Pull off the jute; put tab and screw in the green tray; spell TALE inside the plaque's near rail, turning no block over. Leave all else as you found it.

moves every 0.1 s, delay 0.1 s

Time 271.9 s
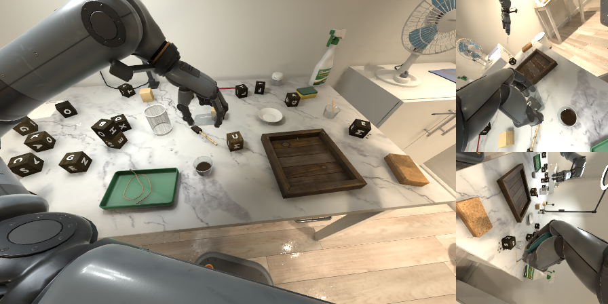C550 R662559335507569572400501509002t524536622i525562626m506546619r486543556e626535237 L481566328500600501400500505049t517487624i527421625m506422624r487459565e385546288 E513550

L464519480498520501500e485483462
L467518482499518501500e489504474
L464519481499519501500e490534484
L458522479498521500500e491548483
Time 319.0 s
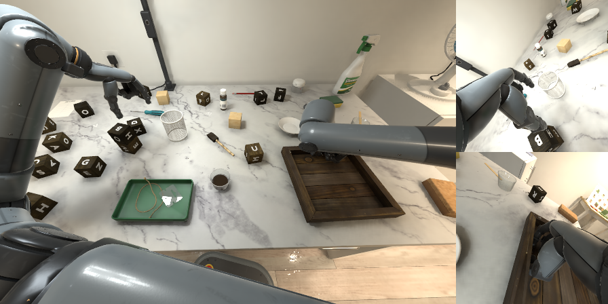C550 R586611340502599510599500485007t517530607i525563609m506544575r487540567e614538271 L427569355500600500450500413054t517501623i528406625m506456575r487460567e384580276 E513550

R500501500
Rt501499501
L500500500
R500501501
Rt500498501
hold
Rt500502501i500496500
Rt500504501i499495500
Ri499495500
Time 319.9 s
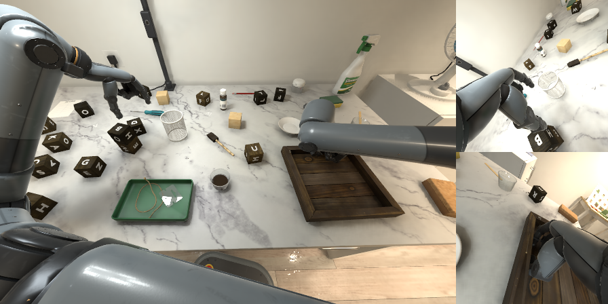C550 R586611340502599510599500485005t517531607i525561609m506544575r487540567e614538271 L427569355500600500450500413054t517501623i528406625m506456575r487460567e384580275 E513550

Rt500503500i499495500
Rt500503500i499495500
Ri499495500
R501501499t500503500i499495500
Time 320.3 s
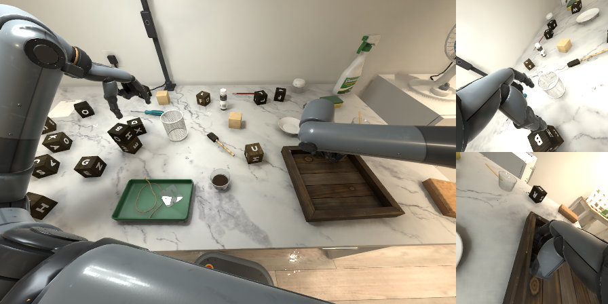C550 R586611340502599510599500485000t517535607i525554609m506544575r487540567e614538271 L427569355500600500450500413054t517501623i528406625m506456575r487460567e384580275 E513550

Rt501504500
Rt500504500
Rt500504500
Rt500504500
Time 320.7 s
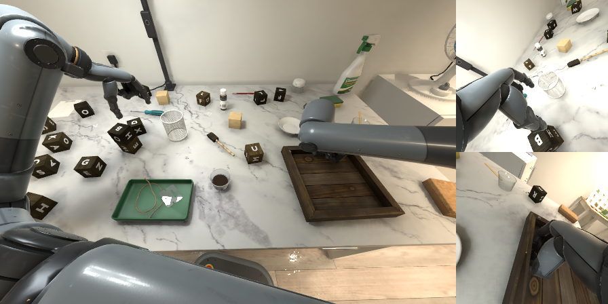C550 R586611340502599510599500485000t517538607i524551609m506544575r487540567e614537271 L427569355500600500450500413054t517501623i528406625m506456575r487460567e384580275 E513550

Rt500499500i500499499r500500499
Rt501501499i500497498m500500499r500500498
Rt501502498i500496497m500500497r500500497
R500501500r500500497
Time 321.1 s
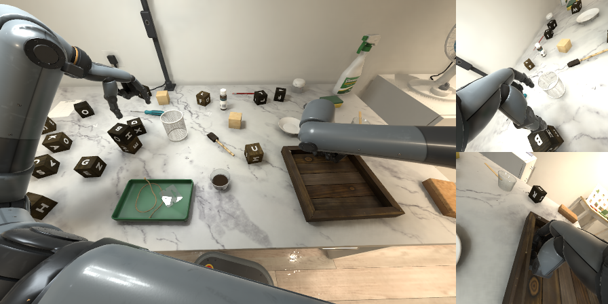C550 R586611340502599510599500485000t517539607i524550609m506544574r487540566e614538271 L427569355500600500450500413054t517501623i528406625m506456575r487460567e384580275 E513550

Rm500500497r500500497
Rm500500497r500500497
Rm500500497r500500497
hold
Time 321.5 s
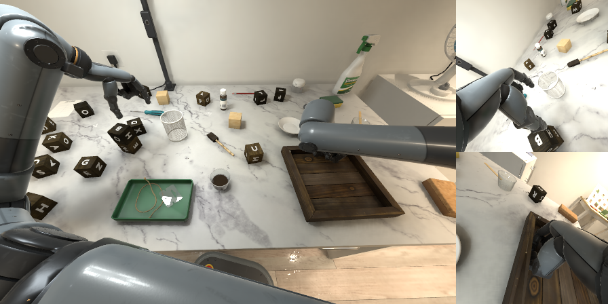C550 R586611340502599510599500485000t517539607i524550608m506544570r487540562e614538271 L427569355500600500450500413054t517501623i528406625m506456575r487460567e384580275 E513550

R500500500m500500497r500501497
hold
R500498500
R500495499m500501498r500501499
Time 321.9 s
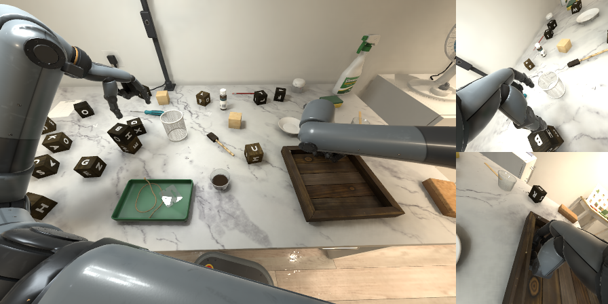C550 R586611340502599510599500485000t517539607i524550608m506544567r487541559e614537271 L427569355500600500450499413054t517501623i528406625m506456575r487460567e384580275 E513550

R500493499
R500491499
R500488498
R500485498
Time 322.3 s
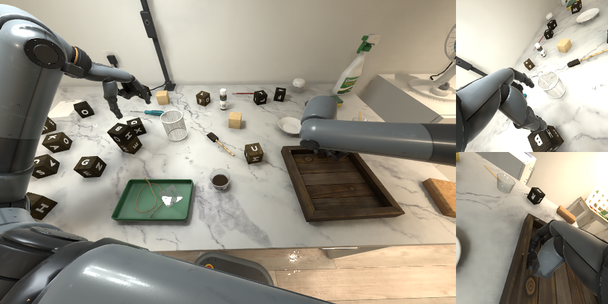C550 R586607339502599510599500485000t517539607i524550608m506545565r487542558e615536270 L427569355500600500450499413054t517501623i528406625m506456575r487460567e384580275 E513550

R500484498
R500484498
R500485498
R500490498
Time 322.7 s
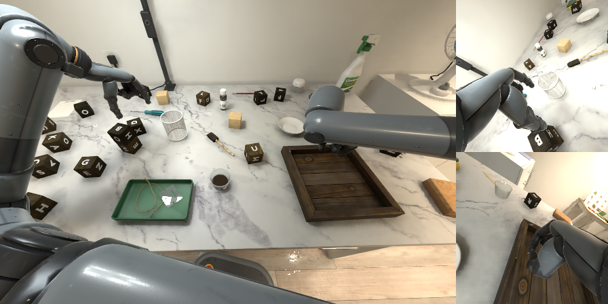C550 R586600338502599510599500485000t517539607i524550608m506545565r487542558e615533268 L427569355500600500450499413054t517501623i528406625m506456575r487460567e384580275 E513550

R500495499
hold
hold
R500495500
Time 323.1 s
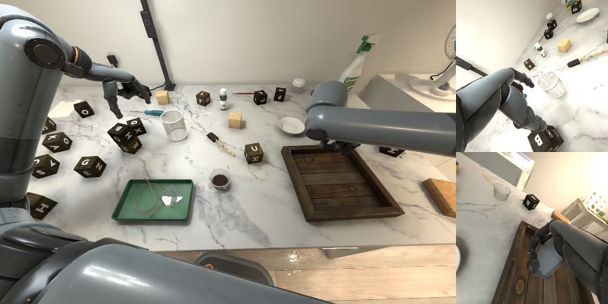C550 R586599338502599510599500485000t517539607i524550608m506545565r487542558e615533268 L427569355500600500450499413054t517501623i528406625m506456575r487460567e384580275 E513550

R500489500
R500478500
R497470500500499500500
R488471500499493500500t500501500i500498499m500500501r500500501e497486498
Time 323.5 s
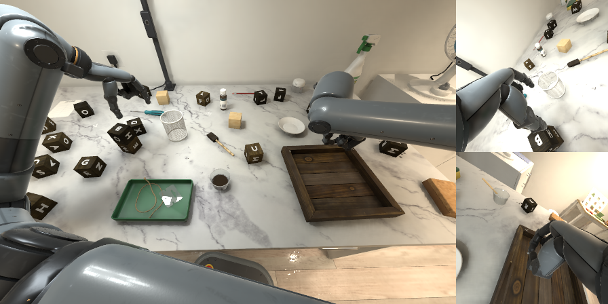C550 R585590338502599510599500486000t517539607i524550608m506545565r487542558e615530266 L427569355500600500450499413054t517501623i528406625m506456575r487460567e383580275 E513550

R477479500499485500500m500499502e495488501
R462489501499476499500m500499503r500499502e494493505
R451497501499469499500r500499502e493497509
R446502501499466500500e492499511
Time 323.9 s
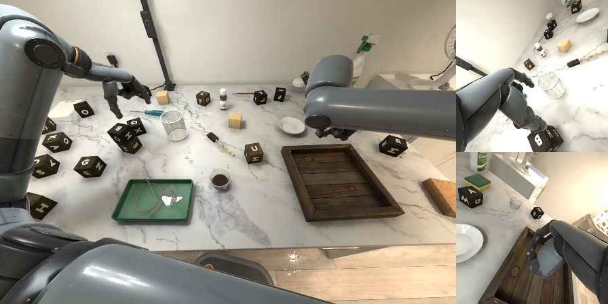C550 R570584338500600509598498520000t517539607i524550609m506544568r487541560e613526269 L427569355500600500450499413054t517501623i528406625m506456575r487460567e384580275 E513550

R445502501499465500500e490499513
R445502501499465500500e489500514
R444503502499465501500t501502500e489500514
R444503502499465501500t501502499i500497498
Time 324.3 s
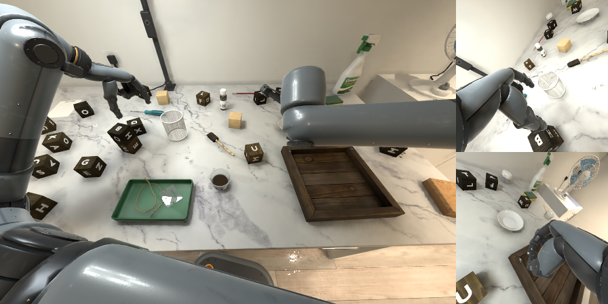C550 R549585339497600507579498561000t517539607i524550609m506544568r487541560e609526273 L427569355500600500450499413054t517501623i528406625m506456575r487460567e384580275 E513550

R444503501499465500500t501503499m500500499r500500499
R445503499499465500500i500496498m500501498r500501498
R446503498499464501500e487503513
R447502493499464501500m500500498e487502512
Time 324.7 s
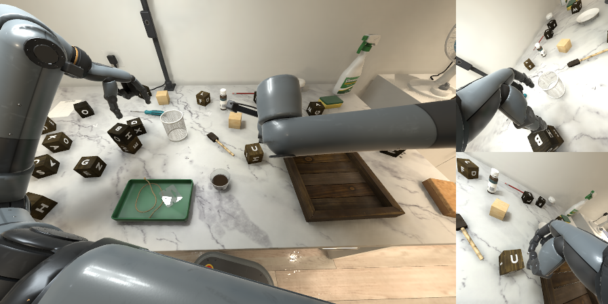C550 R521586338496600502530499595000t517539607i524550609m506545566r487542559e602527282 L427569355500600500450499413054t517501623i528406625m506456575r487460567e384580275 E513550

R449502487499464500500r500500499e489503511
R452502479500464500500e491504509
R454502473500464501500e493504507
R456503468500464501500e492503507
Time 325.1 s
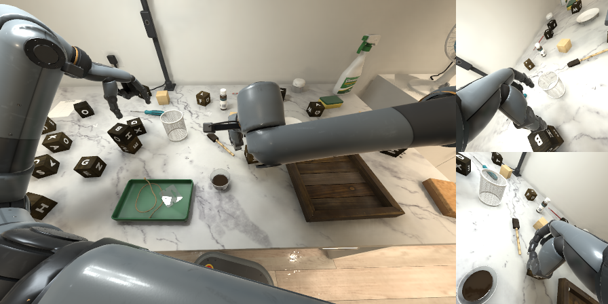C550 R500587329497600500477500597000t517539607i524550609m506544565r487542558e597528286 L427569355500600500450499413054t517501623i528406625m506456575r487460567e384580275 E513550

R457503466500464500500
R456502465500464500500
R456502465500463500500
R456503465500463500500
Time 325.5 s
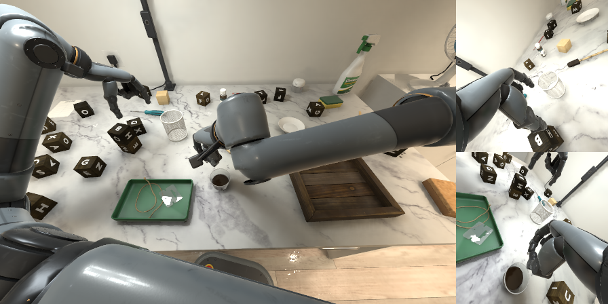C550 R481588314499600499429500570000t517539607i524550609m506544565r487542558e590529291 L427569355500600500450499413054t517501623i528406625m506456575r487460567e384580275 E513550

R457502466500464500500e472499514
R457502466500465500500e468498514
R459504467500466500500e465499513
R467509474499472501500
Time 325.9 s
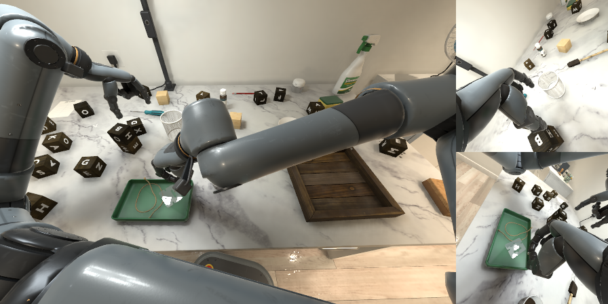C550 R463590299501600500403501524000t517539607i524550609m506544565r487542558e576529297 L427569355500600500450499413054t517501623i528406625m506456575r487460567e384580275 E513550

R476515482499480501500 L500500500
R488523490500490501500
R496527496500497500500
R500521499
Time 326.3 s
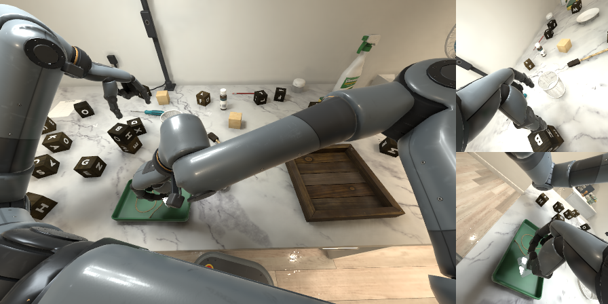C550 R456599294501600500400501506000t517539607i524550609m506544565r487542558e569534300 L427569355500600500450499413054t517501623i528406625m506456575r487460567e384580275 E513550

R500512500
R500505500500500501500
hold
hold
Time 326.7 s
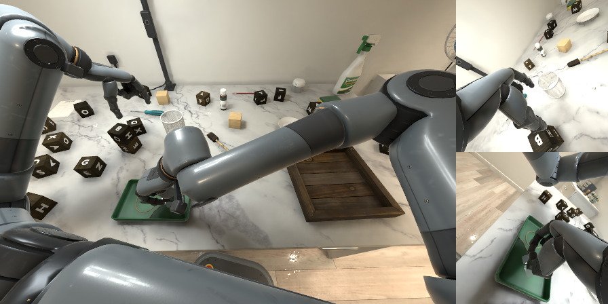C550 R456602294500600500400500505000t517539607i524550609m506544565r487542558e569536301 L427569355500600500450500413054t517501623i528406625m506456575r487460567e384580275 E513550

hold
R501503500
R501508500
R500515500
R500519500
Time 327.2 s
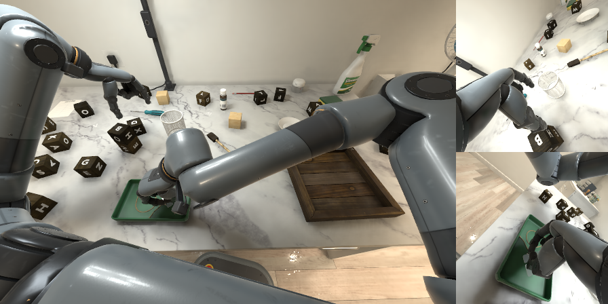C550 R456605294500600500400500506000t517539607i524550609m506544565r487542558e568539301 L427569355500600500450500413054t517501623i528406625m506456575r487460567e384580275 E513550

R501516500
R500510500t500502499i500497498
Rt500501500i500499500
Rt500499500i500501500
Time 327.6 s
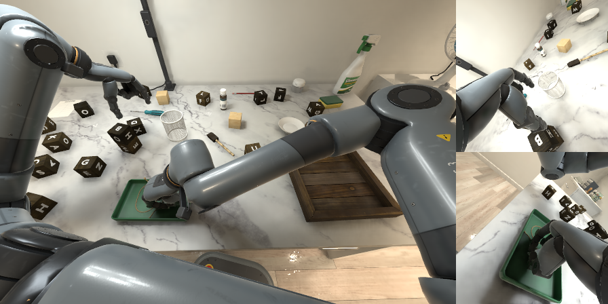C550 R456610294500600500400500506000t517539607i524550609m506544565r487542558e568542302 L427569355500600500450499413054t517501623i528406625m506456575r487460567e384580275 E513550

Rt500498500
Rt500497500i500503500
Rt500496500i500505500m500500501r500500501
Rt500491501i501511500m500499505r500499504
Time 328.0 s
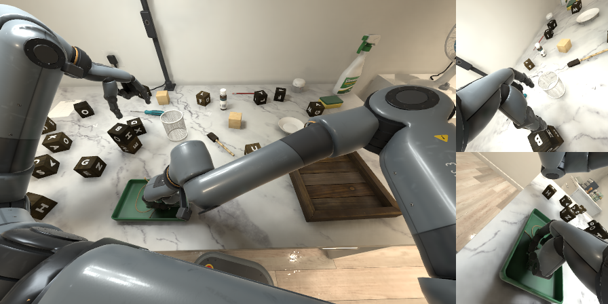C550 R456611294500600500400500506000t517536607i524552609m506544565r487542558e568542302 L427569355500600500450500413054t517501623i528406625m506456575r487460567e384580275 E513550

Rt500493500m500500506r500499505
Rt500497500m500500506r500499505
Rm500500505r500499505
hold
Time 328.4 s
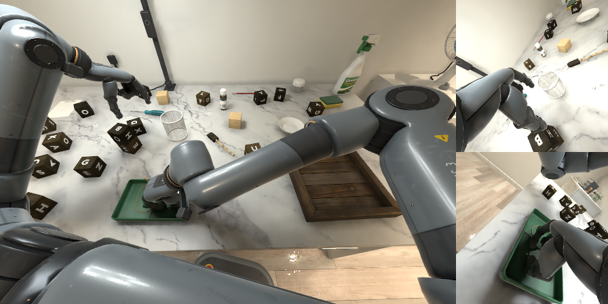C550 R456610294500600500400500506006t517530608i525562609m506544572r487541564e568542302 L427569355500600500450500413054t517501623i528406625m506456575r487460567e384580275 E513550

hold
hold
hold
R500499499t500496500i500504500
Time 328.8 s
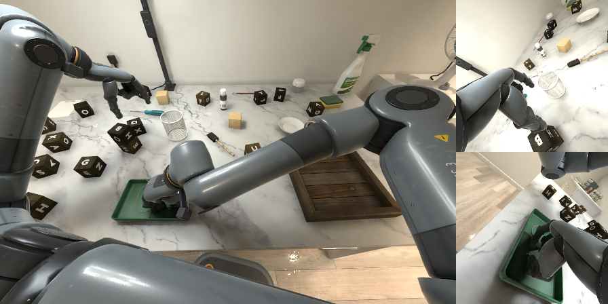C550 R456610294500600500400500506006t517530608i525562609m506543574r487540566e568542302 L427569355500600500450500413054t517501623i528406625m506456575r487460567e384580275 E513550

R500496499t500493501i500507500e499492499
R500491500t500494500e500490499
R501486500t500498500i500502500
R501477499t500495500i500505500
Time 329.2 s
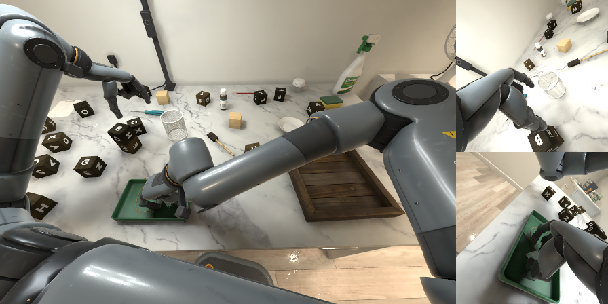C550 R456607294500600500400500506015t517524608i526568609m506543574r487540566e568539301 L427569355500600500450500413054t517501623i528406625m506456575r487460567e384580275 E513550

R500469499t500490502i501510501
R499460500t500490501i501510501
R499458500
R500468500
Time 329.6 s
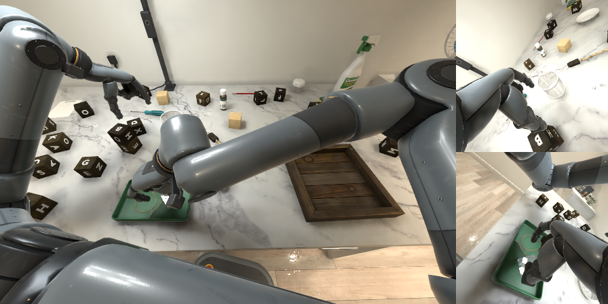C550 R456591294500600500400500506030t517514609i527578610m506543574r487540566e570531299 L427569355500600500450500413054t517501623i528406625m506456575r487460567e384580275 E513550

R500481499
R500492500
hold
hold
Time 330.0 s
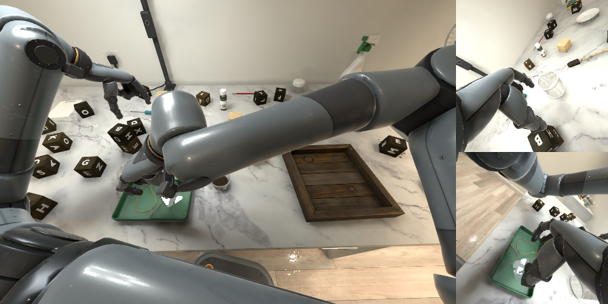C550 R456586294500600500400500506031t517514609i527579610m506543574r487540566e570528299 L427569355500600500450500413054t517501623i528406625m506456575r487460567e384580275 E513550

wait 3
Rt500499503i500503505m500500504
Rt500492511i501512512m500503521
Rt500482514i502521513m500524542
Rt500478508i502518507m500556542
Rt501483501i501512500m500553525
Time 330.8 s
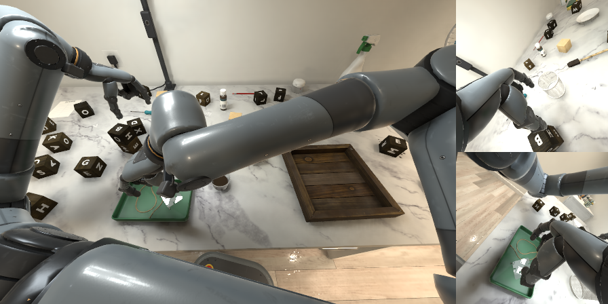C550 R456586294500600500400500506061t516500622i528598624m506556610r487540566e570528299 L427569355500600500450500413054t517501623i528406625m506456575r487460567e384580275 E513550

Rm500537506
Rm500516500
Ri500501500
Rt500499500
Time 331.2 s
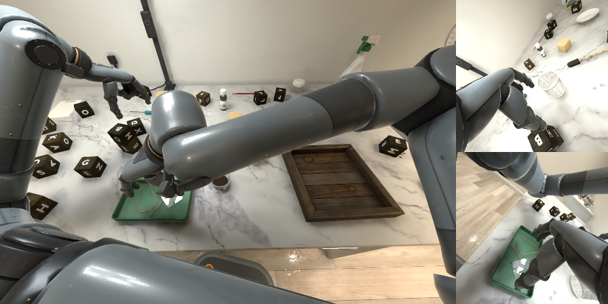C550 R456586294500600500400500506096t517488621i529606623m506606625r487540566e570528299 L427569355500600500450500413054t517501623i528406625m506456575r487460567e384580275 E513550

hold
Lt500502500i500497500m500500507
Lt500506500i501493500m500495525
Lt500509499i501493500m500470543
Lt500508498i501492498m500447539
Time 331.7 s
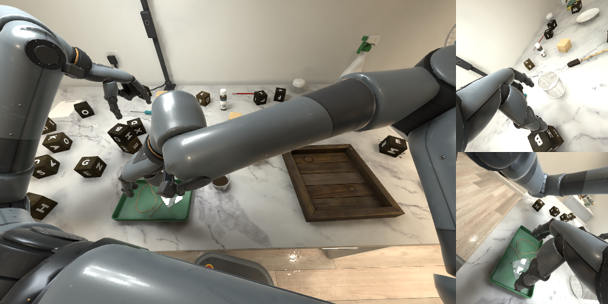C550 R456586294500600500400500506096t517487622i529606623m506607625r487540566e570528299 L427569355500600500450500413059t517504624i528402625m506456586r487460567e384580275 E513550

Lt500505499m500449521
Lm500466504
Lm500484500
hold
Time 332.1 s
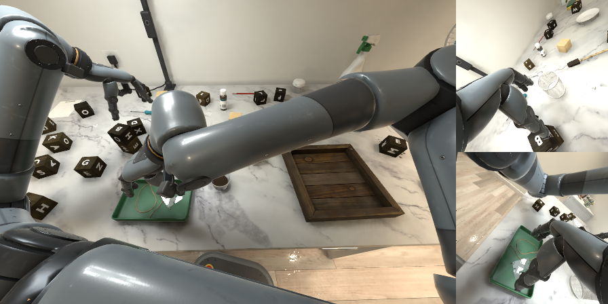C550 R456586294500600500400500506096t517487622i529606623m506607625r487540566e570528299 L427569355500600500450499413096t517513622i529398625m506397625r487460567e384580275 E513550

Lm500498500
B500500498
B500500491
B500500478
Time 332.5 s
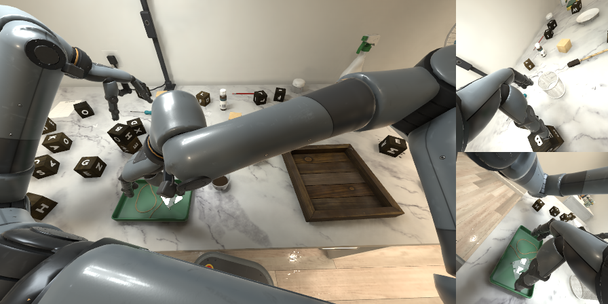C550 R456586294500600500400500506096t517487622i529606623m506607625r487540566e570528299 L427569355500600500450500413096t517513622i529398625m506393625r487460567e384580275 E513550

R501500500 B500500463
L502500501 B500500450
B500500441
R501500500 L501499500 B500500434
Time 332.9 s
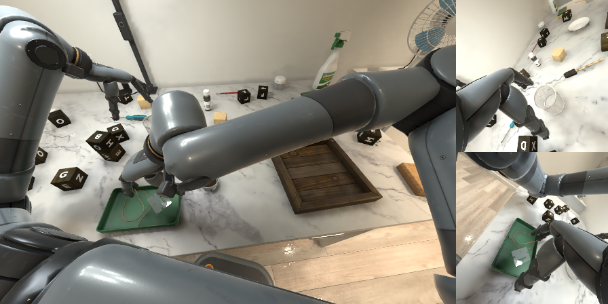C550 R456586294500600500400500506096t517487622i529606623m506607625r487540566e570528299 L427569355500600500450500413096t517513622i529398625m506393625r487460567e384580275 E513550

L501499500 B500500428
B500500425
R501499500 L501500500 B500500424
B500500427
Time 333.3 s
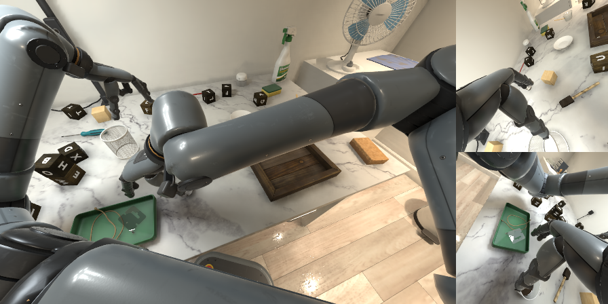C550 R456586294500600500400500506096t517487622i529606623m506607625r487540566e570528299 L427569355500600499450499413096t517513622i529398625m506393625r487460567e384580275 E513550

B500500432
B500500440
B500500449
L499500499 B500500461
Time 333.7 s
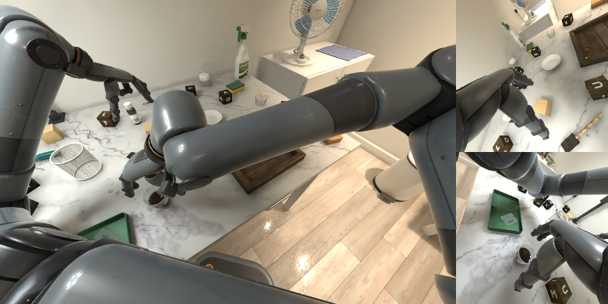C550 R456586294500600500400500506096t517487622i529606623m506607625r487540566e570528299 L427569355500600499450499413096t517513622i529398625m506393625r487460567e383580275 E513550

R499500499 B500500474
L499500499 B500500488
L498500499
hold
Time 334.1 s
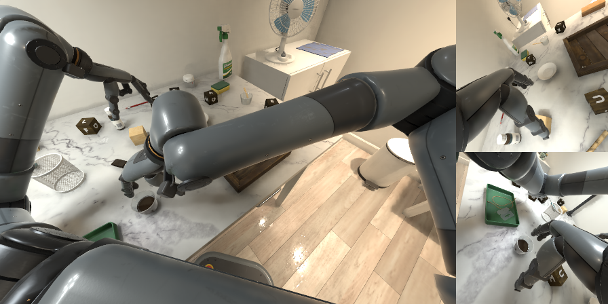C550 R456586293500600500400500506096t517487622i529606623m506607625r487540566e570529299 L427569355500600499450499413096t517513622i529398625m506393625r487460567e383580275 E513550

hold
R500500500
hold
hold
hold
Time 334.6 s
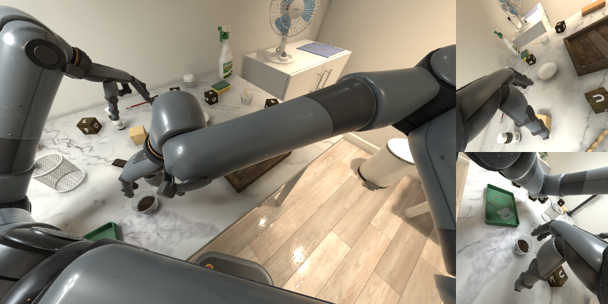C550 R456586294500600500400500506096t517487622i529606623m506607625r487540566e570528299 L427569355500600500450500413096t517513622i529398625m506393625r487460567e384580275 E513550

hold
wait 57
R500498500t500511502i499491502m500496500 L498501508500495500500t500497501i500502500m500504500
R500496500t500517502i499486502m500491500 L496503518500489500500t500491502i499507500m500509500
R501492501t499512502i499486501m500489500 L493507536500478500500t500490501i499509499m500512500
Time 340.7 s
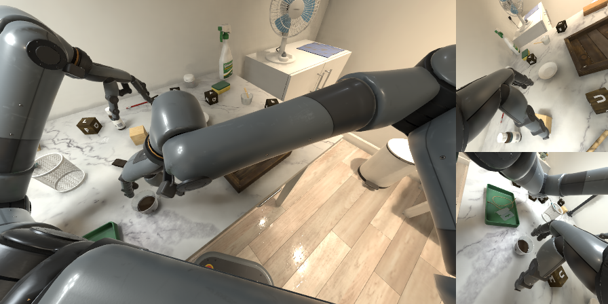C550 R456586293500600500400500506096t517490622i529603624m506606625r487540566e570528299 L426570356500600500453500412096t517512622i528400625m506394625r487460567e384580276 E513550

R502489503500501500500t500506500i500495500m500489500 L490510552501468500500t500489501i499507499m500512500
R508490513500504500500t500504500i500497500m500495500 L488510559501464500500t500497500i500496499m500501500
R515493525500507500500m500495500 L487510561501462500500t500483501i500504501m500508500r500500498
R524496539500511500500t500504500i500499500m500498500 L486511562502462500500t500497500i500504500m500504500r500499500e523489543
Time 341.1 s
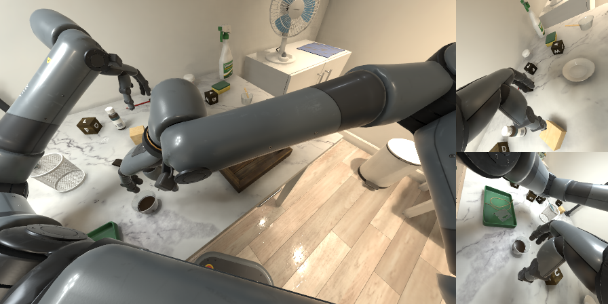C550 R459582298500600500400500510072t517504624i528590625m506593625r487540566e574527298 L422574380500600498500498400077t517500624i528406625m506406625r487460567e386568288 E513550

R530499549500514500500t500512500i500496500m500494499r500500498 L486512562502462501500t500499500i500503500
R533500553500515500500t500501500i500501500m500499500r500500501e524501491 L488512562502462501500t500503499i500497499m500501500r500500501
R533500554500516500500t500496500i500500499m500499500r500500501e522501491 L489511560502464501500t501486499i500504500m500508499r500500498
R533500554500516500500e517502493 L491514549502470501500t500501500i500501500m500500499r500501500
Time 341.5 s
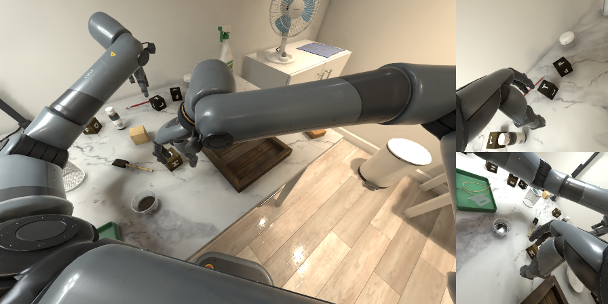C550 R471581319500600500405500530063t517509624i527589625m506589625r487540566e584528294 L416579406501600498554498416068t517494624i528409625m506412625r487459567e404566310 E513550

R534500554500516500500e514503494 L494517536502477501500t500504500i500501500m500498500
R533500554501516500500e509503496 L497521520502487501500r500500501
R533500554501516499500e507503497 L499522507501495501500
R534499554501516499500e504503499 L499518501
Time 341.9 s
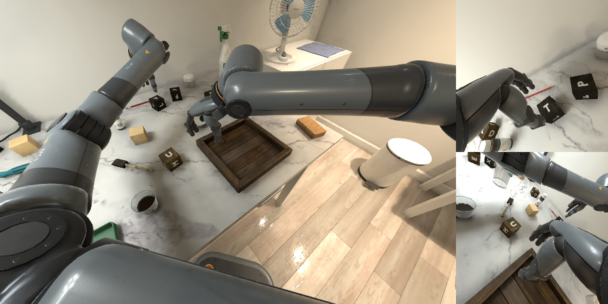C550 R486581343500600499415500552068t517505624i527589624m506589625r487540567e589530292 L413587419500600499576499435067t517495624i527411625m506412624r487460567e415565317 E513550

R535499553501516500500e502503500 L501511501
R537500551501516500500e501503500 L501505500
R540500549500517500500e501503500 L501502500
R543500546500518500500e501502500
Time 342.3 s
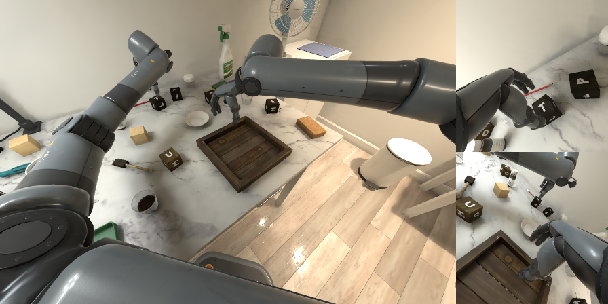C550 R502581366500600499430500572068t517505624i527589624m506589625r487540567e590531292 L413591420500600500576500435067t517495624i527411625m506411624r487460567e415567317 E513550

R544500544501518499500
R546499544501518499500
R547499543501519499500
R547500543501519500500
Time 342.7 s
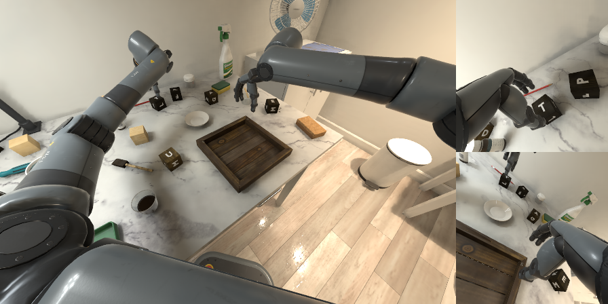C550 R522581386500600499452501588068t517505624i527589624m506589625r487540567e589533293 L413591420500600500576500435067t517495624i527411625m506411624r487460567e415567317 E513550

R546500543501518500500e487504507
R546500542501518499500e480504511
R544499541501518499500e473507513
R536505534501515499500
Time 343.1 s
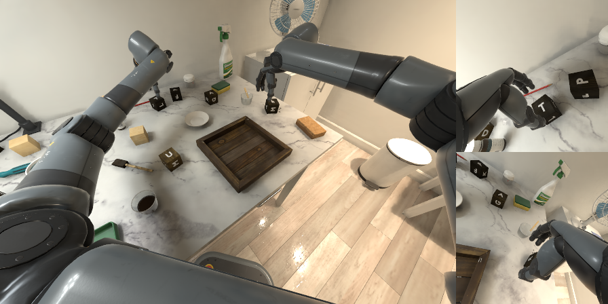C550 R543582404499600499479501598068t517505624i527589624m506589625r487540567e580536298 L413591420500600500576500435067t517495624i527411625m506411624r487460567e415567317 E513550

R526510526502510499500
R514517514501505499500
R504521505501502499500
R500517501
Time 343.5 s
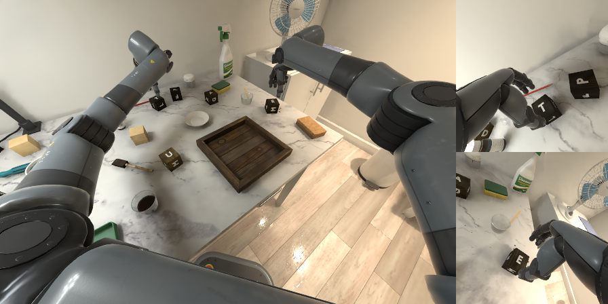C550 R553587413500600499492501600068t517505624i527589624m506589625r487540567e573542301 L413591420500600500576500435067t517495624i527411625m506411624r487460567e415567317 E513550

R500510500
R499504500
hold
hold
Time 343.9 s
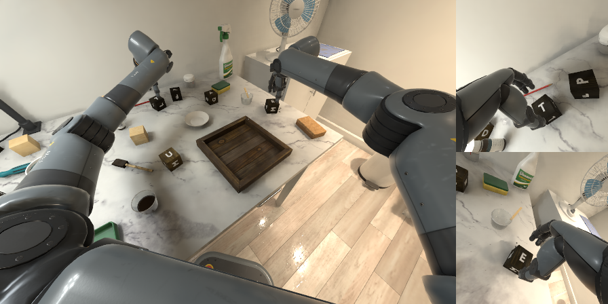C550 R553591414500600500492500600068t517505624i527589624m506589625r487540567e573543301 L413591420500600500576500435067t517495624i527411625m506411624r487460567e415567317 E513550

hold
R500504500 L500502500499500501500
R500510499 L501505500497500503500
R500519499500500501500 L502512500493499506500
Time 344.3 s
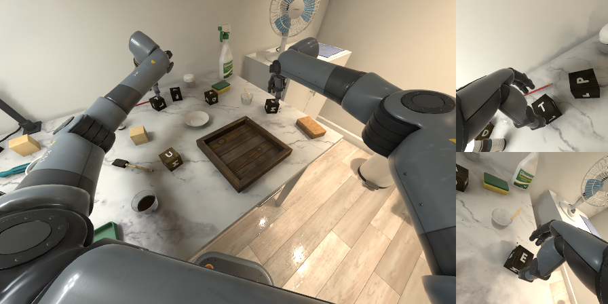C550 R553593414500600500492500600068t517505624i527589624m506589625r487540567e573543301 L413592420499600498576500435067t517495624i527411625m506411624r487460567e416567317 E513550

R500524499 L503518501490498508500
R499520500 L505521502489498510500
R499513499 L504520501489499510500
R500505499 L502513500492499507500
